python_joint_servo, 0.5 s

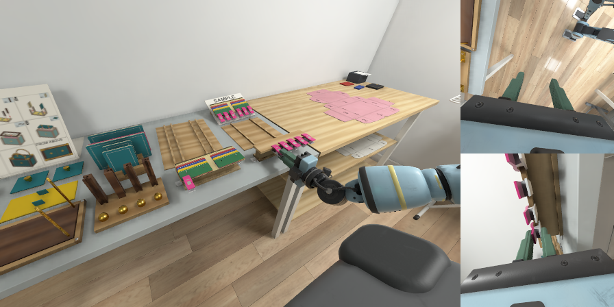R joints 92 85 -102 113 -59 -48 50, 548 -463 64, 100 0 -1, -1 -1 -100, 16. L joints 125 79 -67 129 -71 110 -26, 355 359 212, 0 0 -100, -98 -18 0, 52. Torso joints 354. Base. Camera 207 -43 467, 68 -39 -62, -50 -87 0
right.servo_j([1.608, 1.478, -1.772, 1.971, -1.034, -0.833, 0.867])
right.gripper.move(0.016)
left.servo_j([2.190, 1.375, -1.175, 2.250, -1.241, 1.922, -0.447])
left.gripper.move(0.052)
torso.move(0.354)
base.move(0.000, 0.000, 0.000)

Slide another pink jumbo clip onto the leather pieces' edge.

right.servo_j([1.570, 1.420, -1.763, 2.111, -0.922, -0.967, 0.677])
right.gripper.move(0.014)
left.servo_j([2.190, 1.374, -1.176, 2.248, -1.242, 1.922, -0.448])
